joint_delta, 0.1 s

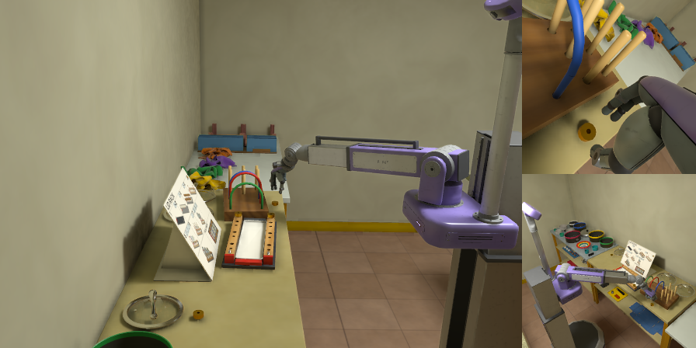R joints 43 83 171 -16 -49 27, 585 -535 925, 0 0 -100, 45 -89 0, 43, tips 15 19 122, 24 77 123, 6 77 123, -9 31 79, -18 32 70. Torso joints 707. Base. Camera 713 1623 1659, -2 -96 -29, -100 2 2

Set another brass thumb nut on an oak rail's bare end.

R514492503530520452500t500500500i500500500m500500500r500499499l500500500 B500500500
